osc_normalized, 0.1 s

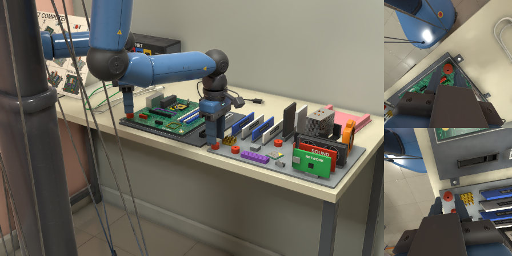R 294 -293 864, 1 0 -100, 100 0 1, 32. L 312 57 877, 0 0 -100, 76 65 0, 32. Base. Camera -798 -1001 1489, 74 53 -42, 58 -82 -3

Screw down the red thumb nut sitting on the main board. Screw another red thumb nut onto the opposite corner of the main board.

[0.000, 0.000, -0.016, 0.000, 0.000, 0.000, 0.31, 0.000, 0.000, -0.014, 0.000, 0.000, 0.000, 0.30, 0.000, 0.000, 0.000]
